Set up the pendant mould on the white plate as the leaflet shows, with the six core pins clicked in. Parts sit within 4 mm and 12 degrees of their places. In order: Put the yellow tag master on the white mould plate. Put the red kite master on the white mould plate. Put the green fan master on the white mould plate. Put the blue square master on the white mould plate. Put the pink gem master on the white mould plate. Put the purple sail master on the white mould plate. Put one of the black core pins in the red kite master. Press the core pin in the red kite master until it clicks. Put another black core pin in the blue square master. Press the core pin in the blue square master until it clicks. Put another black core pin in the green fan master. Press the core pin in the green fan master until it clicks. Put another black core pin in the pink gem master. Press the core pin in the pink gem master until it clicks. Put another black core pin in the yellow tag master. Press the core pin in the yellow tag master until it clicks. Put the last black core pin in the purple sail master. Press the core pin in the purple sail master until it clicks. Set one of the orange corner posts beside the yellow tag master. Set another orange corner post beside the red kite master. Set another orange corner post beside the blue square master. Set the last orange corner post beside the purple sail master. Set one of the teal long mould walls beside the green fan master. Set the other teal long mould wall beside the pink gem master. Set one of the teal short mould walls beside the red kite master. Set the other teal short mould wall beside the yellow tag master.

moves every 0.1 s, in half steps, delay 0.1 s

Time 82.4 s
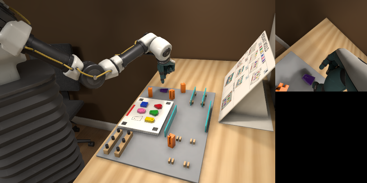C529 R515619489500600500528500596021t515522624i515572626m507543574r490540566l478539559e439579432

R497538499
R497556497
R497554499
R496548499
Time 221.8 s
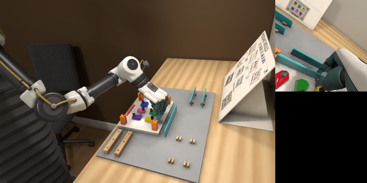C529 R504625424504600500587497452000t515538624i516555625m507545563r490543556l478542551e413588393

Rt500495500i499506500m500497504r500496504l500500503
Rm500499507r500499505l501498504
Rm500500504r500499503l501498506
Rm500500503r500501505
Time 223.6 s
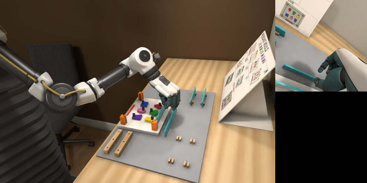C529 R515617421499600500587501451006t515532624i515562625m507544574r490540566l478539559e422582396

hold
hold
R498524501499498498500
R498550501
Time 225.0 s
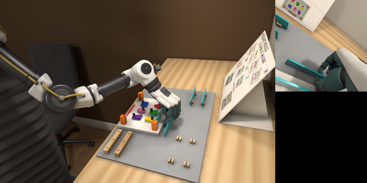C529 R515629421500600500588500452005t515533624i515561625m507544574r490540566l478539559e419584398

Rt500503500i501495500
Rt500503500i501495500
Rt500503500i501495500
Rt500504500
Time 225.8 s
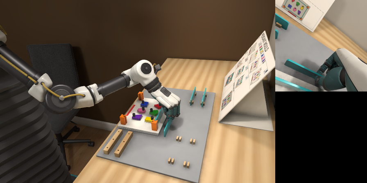C529 R515629421500600500588500452000t515538624i516553625m507544573r490540565l479539559e419584398

R496462501t501512496m500500497r500500497
R494430502m500500497r500500497l500500498
R482406508m500500497r500500497l500500498
R461404522
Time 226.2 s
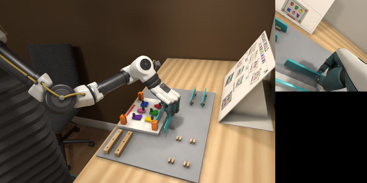C529 R515623421500600500587500452000t515539624i517553625m507544569r490540562l479540556e420583396

R427432541m500500497r500500497l500501498
R399472557
R383496567m500500497r500501497l500501498
R383498567
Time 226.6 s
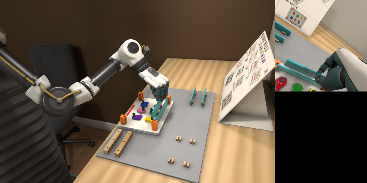C529 R503610428501600500588499452000t515539624i516553625m507544566r490540559l479541553e417586395

R393498564t502512496m500501498l500501498
R405502555501500502500m500501498r499501499
R429514541
R456522525
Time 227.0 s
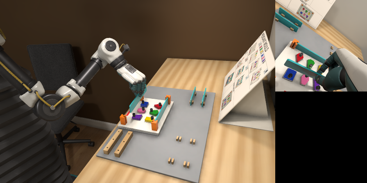C529 R482610440501600500588499452000t515539624i516553625m507545564r490541557l478542551e403595405

R479518511r500502499
hold
hold
hold
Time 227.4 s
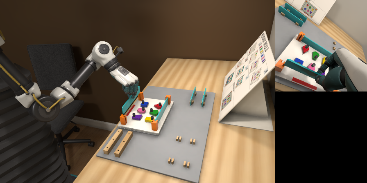C529 R476614443500600500588500452000t515539624i516553625m507545563r490543556l478542551e396597409

hold
hold
R499496503
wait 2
R499498503
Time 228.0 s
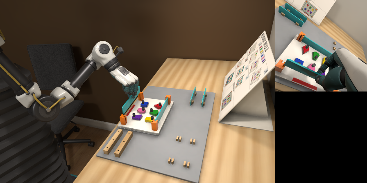C529 R476614443500600500588500452000t515539624i516553625m507545563r490543556l478542551e397597409

hold
hold
R496498501498500494500
R492498503497500491500
R492500503496500493500
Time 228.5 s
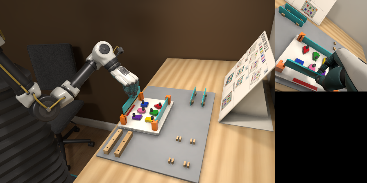C529 R476614444501600500588499452000t515539624i516553625m507545563r490543556l478542551e396597409

R494502502
R498504501499500498500
R498504501
R498504501
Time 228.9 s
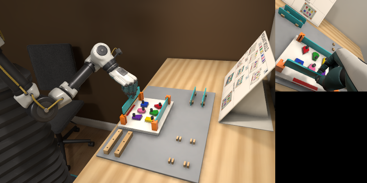C529 R476615444504600498587495452000t515539624i516553625m507545563r490543556l478542551e394598410

R498504501
R498508501
R498508501
R498506501
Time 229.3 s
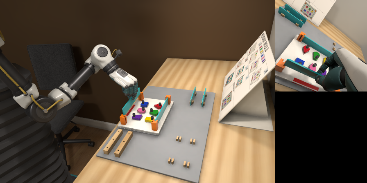C529 R476616444505600498587495452000t515539624i516553625m507545563r490543556l478542551e393599410

hold
hold
hold
R498506501
R496516501
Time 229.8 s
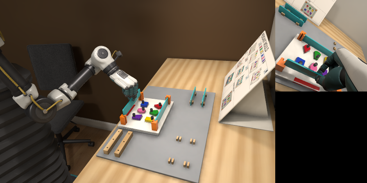C529 R476617444505600498587495452000t515539624i516553625m507545563r490543556l478542551e393599410

R496522501
R498522501
R498522501
R498520501
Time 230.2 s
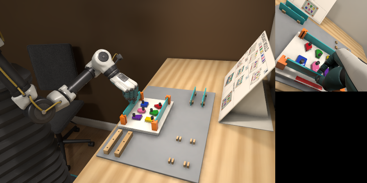C529 R476622444505600498587495452000t515539624i516553625m507545563r490543556l478542551e391599409

R498512501
hold
hold
Rt501509497i501492497
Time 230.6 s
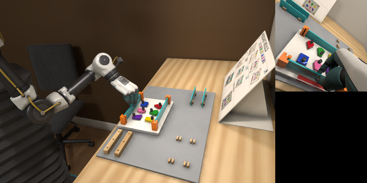C529 R476625444505600498587495452000t515539624i516553625m507545563r490543556l478542551e390599409

Rt500503499i500497499
Rt500499500i500501500
Rt500497500i500503500
Rt500495500i499505500
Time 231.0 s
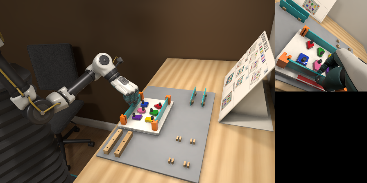C529 R476625444505600498587495452000t515538624i516554625m507545563r490543556l478542551e390599409

Rt500494500i499507500m500498503r500498504l500498504
Rt500496500m500499504l500499503
Rt500499500m500499507r500498507l501498506
Rr500500504l500500503
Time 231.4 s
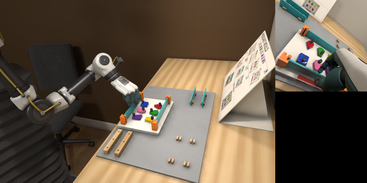C529 R476625444505600498587495452005t515532624i516560625m507544565r490541559l478540553e390599409

Rr500500502l500500503
Rm499500502r500500502l500500502
Rm499500502
Rm500500502r500500502
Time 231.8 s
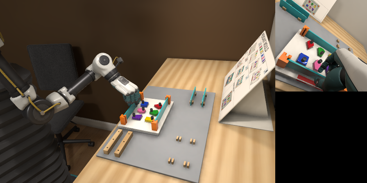C529 R476625444505600498587495452005t515533624i515562625m507544570r490541563l478540557e390599409

Rm500500502r500500502l501500501
Rm500500502
Rm500500502r500499501
Rl500499501
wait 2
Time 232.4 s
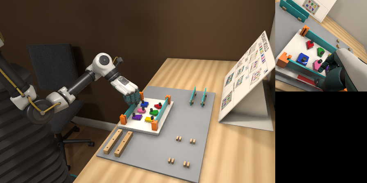C529 R476625444505600498587495452005t515533624i515562625m506543574r490540566l479539560e390599409

hold
R499472503
R505448509500498500500
R526444533503494501500
R548462560501488504500
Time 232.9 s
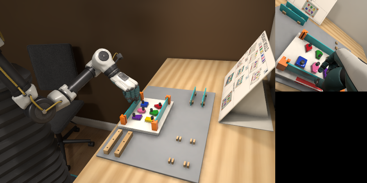C529 R477619445505600498588495452005t515533624i515562625m506543574r490540566l478539560e392599410

R565482581501484504500
R570494588501484504500
R565500581501484504500
R555498570501486502500
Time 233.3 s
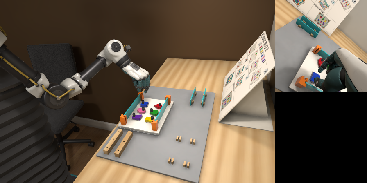C529 R489616460502600500592498461005t515533624i515562625m506543574r490540566l478539560e402593423

R541498554503490501500
R528496539502492499500
R515496520
hold
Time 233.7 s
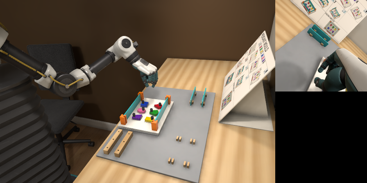C529 R498616470500600500595500468005t515533624i515562625m506543574r490540566l478539560e409587433

R497498499500500500500
hold
hold
hold
hold
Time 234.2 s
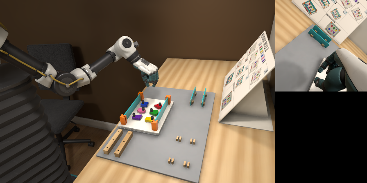C529 R498616470500600500595500468005t515533624i515562625m506543574r490540566l478539560e409586434

R497496499
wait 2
B502500499
B507498496
B516495492
B524493487
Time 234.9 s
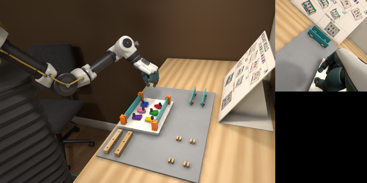C529 R499616470501600500595500468005t515533624i515562625m506543574r490540566l478539560e410586434

B532491483
B537489481
B542488479
B544487477
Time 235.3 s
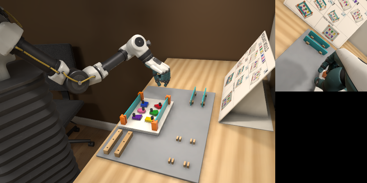C529 R514616469500600500593500463005t515533624i515562625m506543574r490540566l478539560e421586437

B545487476
R496496499 B544487477
B541488478
B537489480
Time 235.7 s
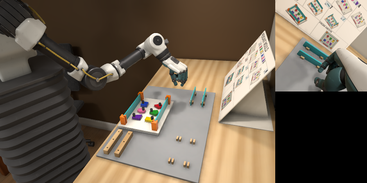C529 R533617467500600500590500457005t515533624i515562625m506543574r490540566l478539560e438586441

B532490483
B525492487
B517495491
B509498495
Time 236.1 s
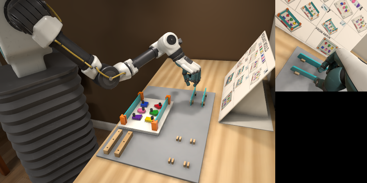C529 R546617463500600500588500452005t515533624i515562625m506543574r490540566l478539560e450586442

hold
hold
hold
hold
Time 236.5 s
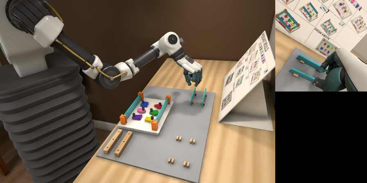C529 R546616463500600500588500452005t515533624i515562625m506543574r490540566l478539560e452587442

hold
hold
hold
hold
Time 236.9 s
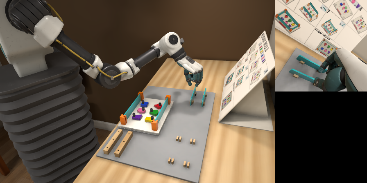C529 R547617463500600500588500452005t515533624i515562625m506543574r490540566l478539560e453586443

hold
hold
R498500501
R499524504
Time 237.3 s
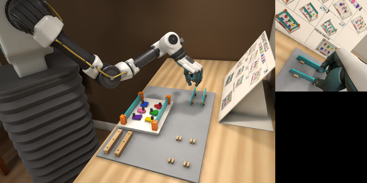C529 R547616463500600500588500452005t515533624i515562625m506543574r490540566l478539560e453586443

R500550506
R499560504
R498550501
R498528501
